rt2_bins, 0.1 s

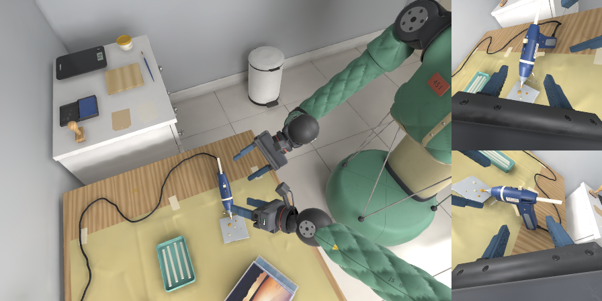R 789 -60 84, 89 0 -46, 32 -72 62, 67. L 838 48 73, 58 -70 -42, -75 -27 -60, 66. Camera 946 323 792, -15 -54 -83, -93 35 -6

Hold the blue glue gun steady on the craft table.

0 128 128 128 128 128 128 100 134 123 124 128 128 128 109
